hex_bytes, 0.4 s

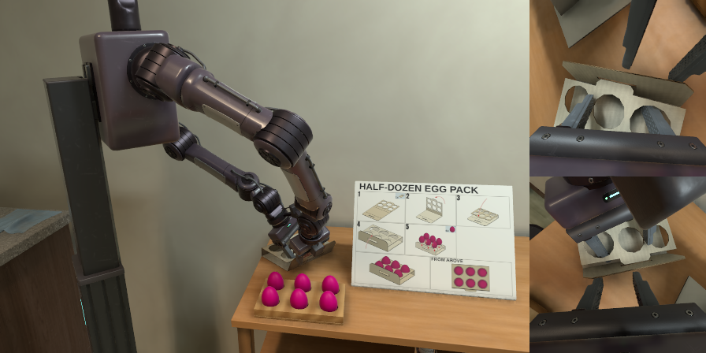R 98 623 1151, -4 82 57, 84 -28 46, 45. L 91 646 1221, 52 85 -1, -63 37 -68, 72. Base. Camera 677, -1 31 95, 100 5 0

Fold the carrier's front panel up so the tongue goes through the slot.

8457F68127F388D84C9858007FF80A7CA7F0803541800800800
